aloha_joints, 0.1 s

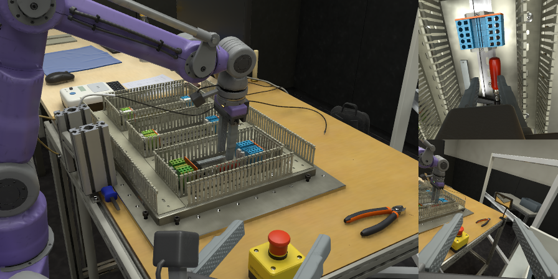R joints 14 11 107 88 90 72, 486 -63 297, 23 97 -7, 96 -22 17, 80. L joints 41 10 110 -2 84 3, 297 501 78, -9 9 -99, 69 -71 -13, 28. Torso joints 283. Camera 520 -428 593, -24 86 -45, 96 27 0
[0.722, 0.177, 1.927, -0.037, 1.473, 0.057, 0.35, 0.252, 0.195, 1.871, 1.534, 1.579, 1.263, 1.00, 0.283]

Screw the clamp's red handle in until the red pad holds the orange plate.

[0.680, 0.223, 1.966, -0.077, 1.476, 0.099, 0.35, 0.252, 0.194, 1.871, 1.534, 1.579, 1.263, 1.00, 0.283]
